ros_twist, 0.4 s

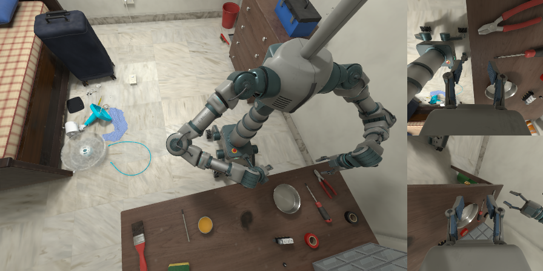R 348 -82 887, -12 71 -70, -36 62 70, 49. L 374 235 887, 0 0 -100, 100 -1 0, 55. Base. Camera 404 -474 1640, -36 13 -92, 16 98 7

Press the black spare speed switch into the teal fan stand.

right_twist: {linear: {x: 0.000, y: -0.006, z: 0.000}, angular: {x: 0.01, y: 0.00, z: 0.00}}
right_gripper: {position: 0.049}
left_twist: {linear: {x: 0.001, y: -0.005, z: 0.001}, angular: {x: 0.00, y: 0.00, z: 0.00}}
left_gripper: {position: 0.055}
cmd_vel: {linear: {x: 0.175, y: -0.150}, angular: {z: -0.208}}
